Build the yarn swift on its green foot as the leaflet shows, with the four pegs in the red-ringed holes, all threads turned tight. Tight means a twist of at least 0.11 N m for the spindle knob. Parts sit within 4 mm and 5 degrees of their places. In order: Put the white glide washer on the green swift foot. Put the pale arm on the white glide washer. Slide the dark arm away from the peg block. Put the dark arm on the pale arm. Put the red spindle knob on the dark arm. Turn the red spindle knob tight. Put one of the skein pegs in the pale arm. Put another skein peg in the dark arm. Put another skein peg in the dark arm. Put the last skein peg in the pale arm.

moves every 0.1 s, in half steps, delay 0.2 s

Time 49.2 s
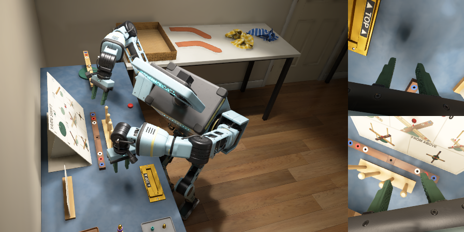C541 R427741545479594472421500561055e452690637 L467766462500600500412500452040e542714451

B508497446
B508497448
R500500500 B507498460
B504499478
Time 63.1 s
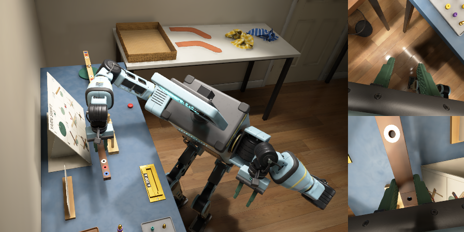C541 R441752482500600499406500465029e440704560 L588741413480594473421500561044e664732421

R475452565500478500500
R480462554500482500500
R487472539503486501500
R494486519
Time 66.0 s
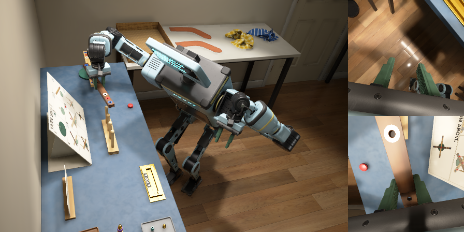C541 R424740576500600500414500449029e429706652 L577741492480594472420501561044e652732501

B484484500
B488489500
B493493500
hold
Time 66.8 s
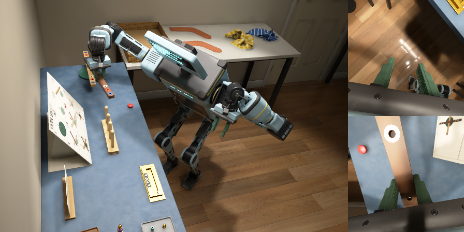C541 R422740589500600500414500449029e427706663 L575741504480594473420500561044e650732512

hold
hold
R494506519500490500500
R485512542500476500500
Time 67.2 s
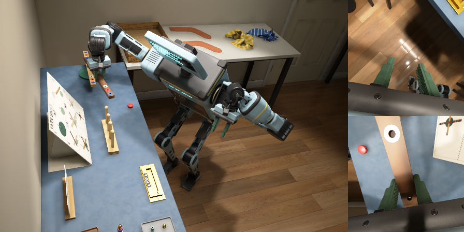C541 R422740589500600500414500449029e427706663 L575741504480594473420500561044e650732512

R476520567500464500500
R468526582500456500500
R466528592500452500500
R466528593500450500500
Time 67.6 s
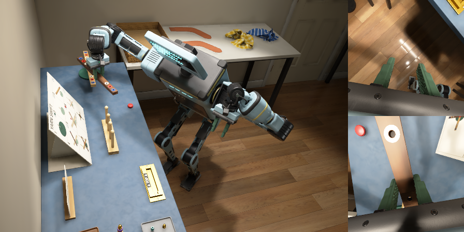C541 R418744602500600500429500429029e425715675 L575741504480594473421500561044e650732512

R466530593503448501500
R467528589503452501500
R475520565500466500500
R486510537500480500500e508520523
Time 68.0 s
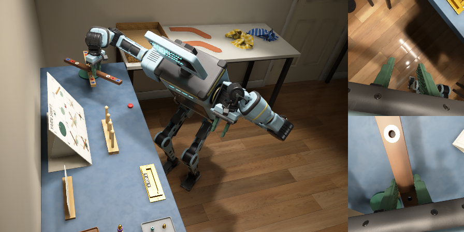C541 R410751622500600500461500408029e426730690 L575741504480594473421500561044e650732512

R492506524503486501500e509506518
R493506522503488501500e508506516
R491506522500488500500e508508516
R491506522500488500500e511502519
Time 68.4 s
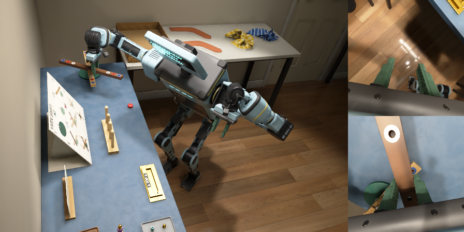C541 R408753629500600500472500404029e428733694 L575741504480594473420500561044e650732512

R491506522500486500500e511502517
R491506522500486500500e511504519
R491506522501488502500e511504517
R491506522501488502500e510504516
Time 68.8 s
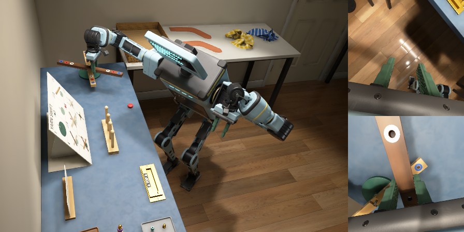C541 R406755634500600500483500401029e430735699 L575741504480594473421500561044e650732512

R492506520500488500500e509502514
R493506522500488500500e513496517
R491506522500488500500e518484521
R492506524500488500500e524472523
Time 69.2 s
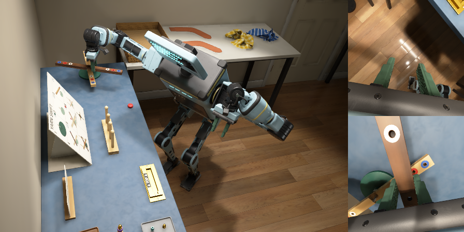C541 R404757639500600500492500400029e433735702 L575741504480594473421500561044e650732512

R492506524500488500500e525468523
R491506522501486502500e525470521
R485514542501476502500e538460529
R474522569500462500500e554460542
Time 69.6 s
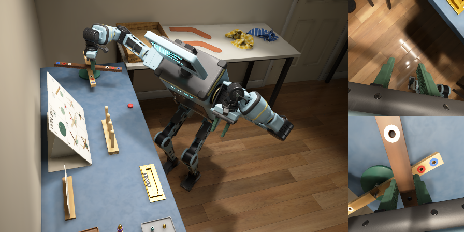C541 R402758644500600500502500400029e438729707 L575741504480594473421500561044e650732512

R472520574500462500500
R477516560500470500500
R486510533500480500500
R496502512
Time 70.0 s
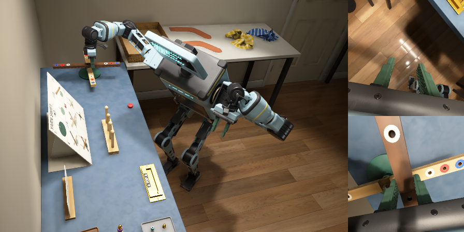C541 R397763659500600500528500404029e447723714 L575741504480594473421500561044e650732512

hold
hold
hold
hold
hold
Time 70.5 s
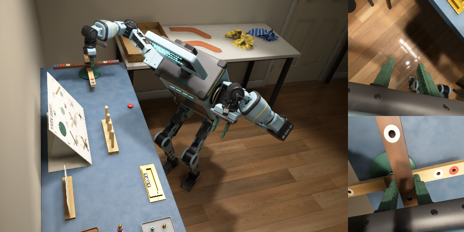C541 R396763660500600500532500405029e448723715 L575741504480594473420500561044e650732512

R499500498
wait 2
R502500516
R503502537
R501506549
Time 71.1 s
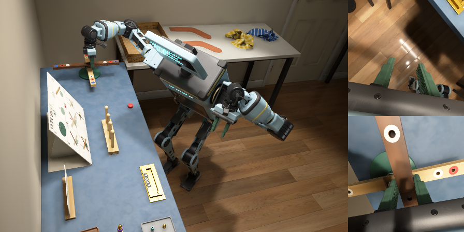C541 R396764661500600500532500405029e449723715 L575741504480594473420500561044e650732512

R501512549
R501518532
R501520515
R501520502
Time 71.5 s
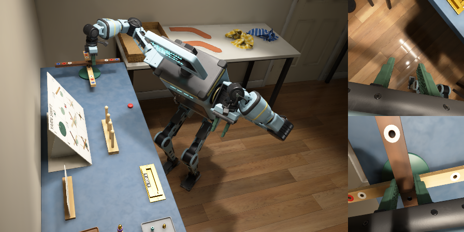C541 R397766670500600499531499405029e455721719 L575741504480594473421500561044e650732512

R500516500
R500516500
R500516500
R500518500
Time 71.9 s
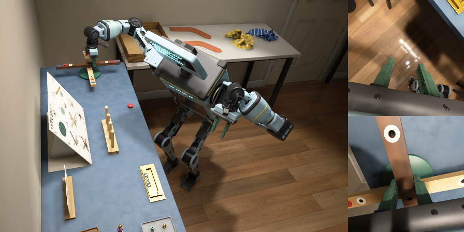C541 R397770671500600500532500405029e456721720 L575741504480594473420500561044e650732512

R500516500
R500508500
R500504500500498500500
hold
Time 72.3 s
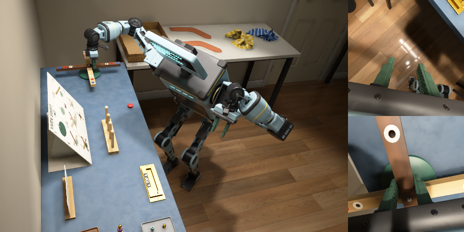C541 R397773671499600500531500405029e456721720 L575741504480594473420500561044e650732512

hold
R500502500
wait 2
R498502501
hold
R499502498
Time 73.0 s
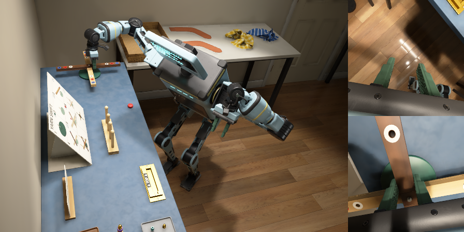C541 R397773671500600500532500405029e456722720 L575741504480594473420500561044e650732512

hold
R501500497
R504500499
R504500500
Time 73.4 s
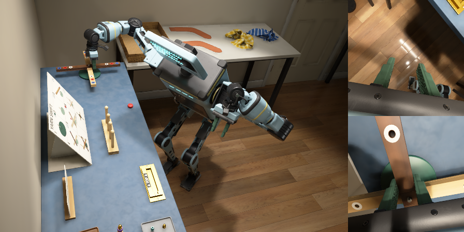C541 R397774671500600500532500405029e455722720 L575741504480594473421500561044e650732512

R503498501
R501498502
R499498503
R496500501
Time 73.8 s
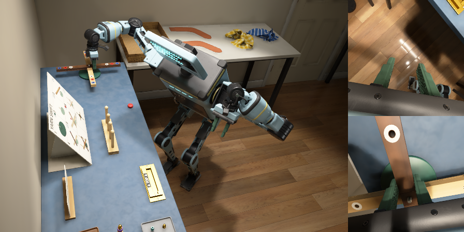C541 R397774671500600500532500405029e456721720 L575741504480594473420500561044e650732512

R497500499
R501500497
hold
hold
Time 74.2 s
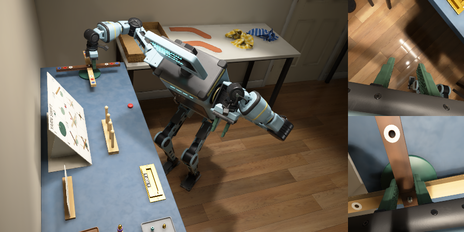C541 R396774671500600500532500405029e456722720 L575741504480594473421500561044e650732512

hold
R500500500
R500502500
R500506500
R500508500
R500508500
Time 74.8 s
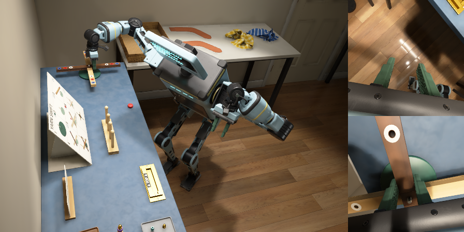C541 R397775671500600500532500405029e456722720 L575741504480594473420500561044e650732512

hold
hold
R500504500500500500526
hold
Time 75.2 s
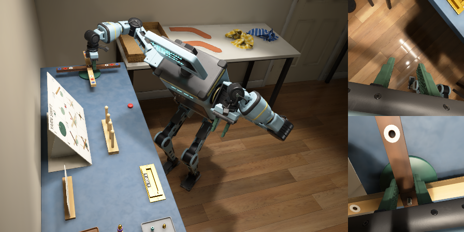C541 R397775671499600500532500405029e456722720 L575741504480594473420500561044e650732512

hold
hold
hold
R500488500
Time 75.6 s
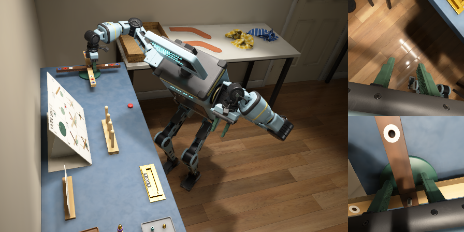C541 R397776671499600500532500405055e456722720 L575741504480594473420500561044e650732512

R500472500
R506452493
R516434481
R534434460
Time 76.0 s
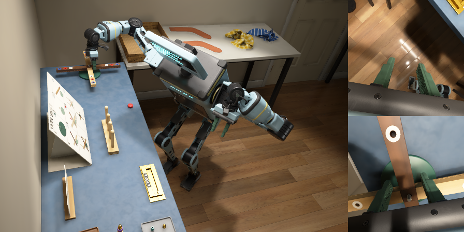C541 R397770670499600500532500405055e456721720 L575741504480594473420500561044e650732512

R552448438
R563468423
R568486419
R570498419
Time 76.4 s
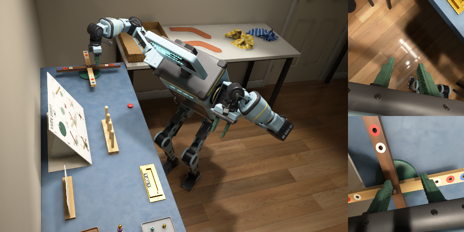C541 R407758658499600500532500405055e453719717 L575741504480594473420501561044e650732512

R570504417499502498500e470488471
R570508417e465486462
R570508417e454498455
R565508423e454498451
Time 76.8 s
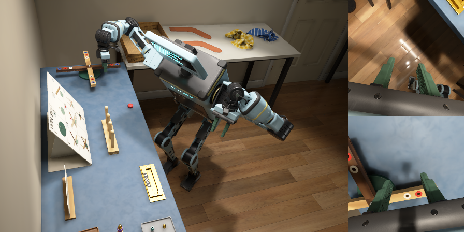C541 R422758640499600501532501405055e447718711 L575741504480594473420501561044e650732512

R559506429e474466452
R559506429e493432447
R563506423e502416435
R566508420e505414421
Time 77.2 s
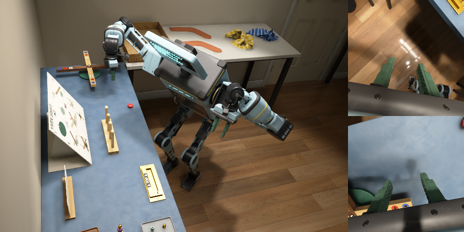C541 R436760624499600501532501405055e441710700 L575741504480594472420501561044e650732512

R568510418e508418412
R570512417e511426402
R570516417e499452400
R563518423e484480406
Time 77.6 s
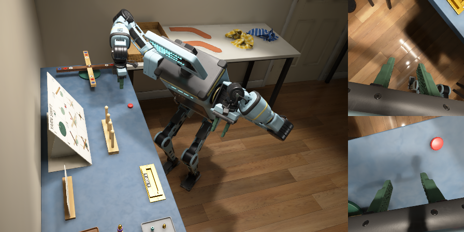C541 R450762606499600501532501405055e442691680 L575741504480594473420501561044e650732512

R548516440499500496500e481498424
R533512458e487502447
R516506479e493504475
R504502492
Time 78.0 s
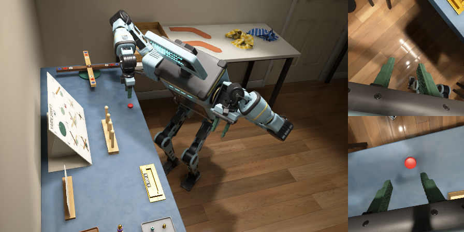C541 R461765593500600501532501405055e440689663 L575741504480594473420501561044e650732512

hold
hold
hold
hold
hold
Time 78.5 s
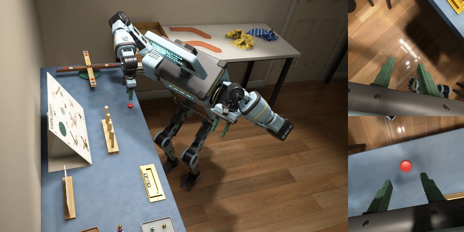C541 R462765592500600500532500405055e439689662 L575741504480594473420500561044e650732512

R498500501
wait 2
R504522500e485514495
R507548502e473526484
R507568502e476524475
R507576502e474528469
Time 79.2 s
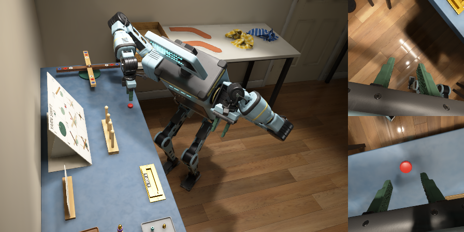C541 R462770592500600500532500405055e436692661 L575741504480594473420500561044e650732512

R505566502e471534474
R503546501e479526482
R500524500
hold
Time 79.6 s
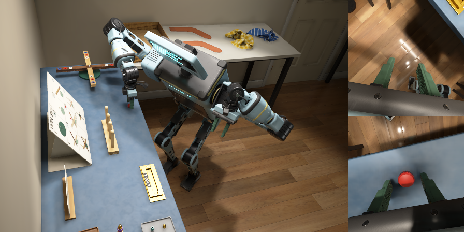C541 R463784592500600501532501405055e431698655 L575741504480594473421500561044e650732512

hold
hold
R500500500498500501460
R500500500500500500460
R500500500500500500460
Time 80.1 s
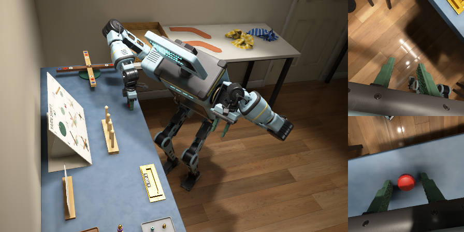C541 R463785592500600500532500405055e431698655 L575741504480594473420500561044e650732512

R500500500500500500460
R500500500500500500490
R500500500500500500490
R500500500500500500490
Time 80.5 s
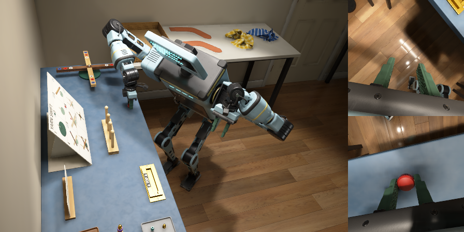C541 R463785592500600500532500405031e431698655 L575741504480594473420500561044e650732512

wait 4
Re506492498
Re514480497
Re521472494
R500494500e523472498
R500476500e517480511
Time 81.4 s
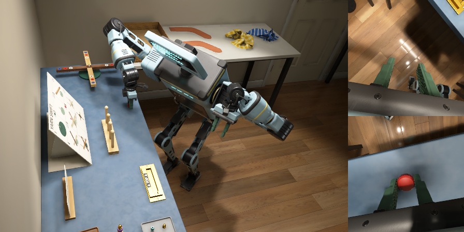C541 R463785592500600500532500405031e434695654 L575741504480594473421500561044e650732512

R495456504500502500500
R480440520500504500500
R463438539500508500500
R446450556500512500500
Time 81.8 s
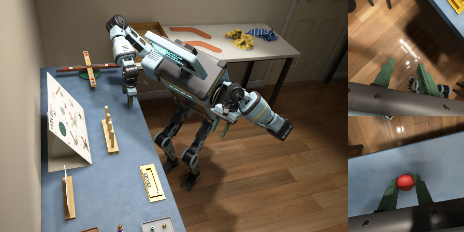C541 R461776594500600500531500405031e436692661 L575741504480594473420500561044e650732512

R436464568501514502500
R431470574503514501500
R430472575503514501500
R431472574503516501500
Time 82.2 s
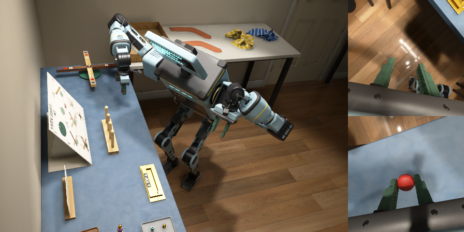C541 R449767608500600499521499402031e434704684 L575741504480594473421500561044e650732512

R431472572503516501500e494596566
R433476572503514501500e489610547
R438480568503514501500e481626524
R457488546503510503500e489574506
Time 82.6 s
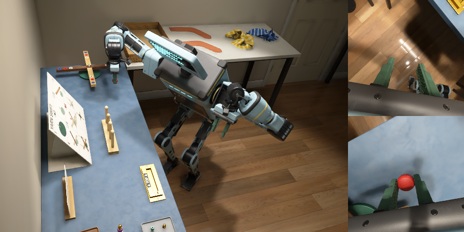C541 R434761624501600499510499401031e432727699 L575741504480594473421500561044e650732512

R475496524e506510511
R485500516503504501500e516484520
R487500516500504500500e519480523
R487500516500504500500
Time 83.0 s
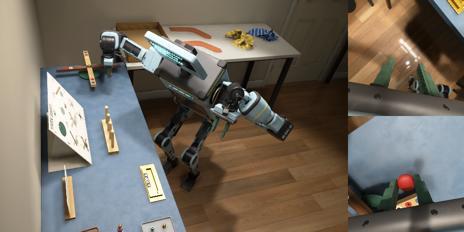C541 R427759632500600500505500400031e432736702 L575741504480594473420500561044e650732512

R487498516
R486498514500502500500
R486498514500504500500
R486500514
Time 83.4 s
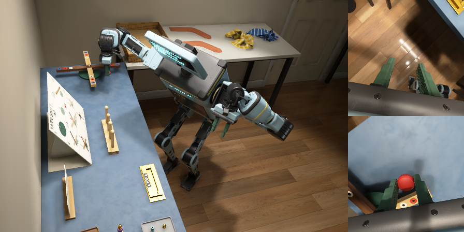C541 R425759635500600500503500400031e436732705 L575741504480594473421500561044e651732512

R487500516501504502500e521478516
R474500529500508500500e537462525
R450500555500512500500e551458534
R433502572500514500500
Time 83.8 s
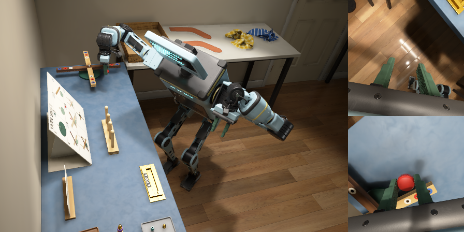C541 R420759639500600500499500400031e442725710 L575741504480594473420500561044e650732512

R428506578501516502500
R428512578501516502500
R431514574501514502500
R441516565501512502500
